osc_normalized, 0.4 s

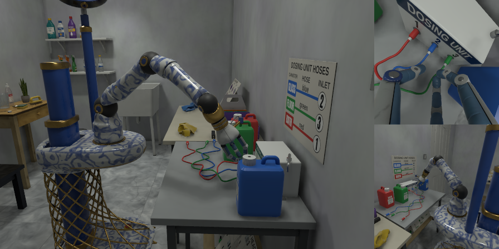R 675 -264 124, 52 3 -86, 12 -99 3, 18, tips 0 -34 146, 8 4 147, -7 4 147. Base. Camera 531 -1224 529, -6 96 -27, 100 6 -2

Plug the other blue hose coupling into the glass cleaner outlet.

[-0.304, 0.470, 0.161, -0.042, 0.059, 0.391, 0.75, 0.000, 0.000, 0.000, 0.000, 0.000, 0.000, 0.000, 0.000, 0.000, 0.000, 0.000, 0.000]
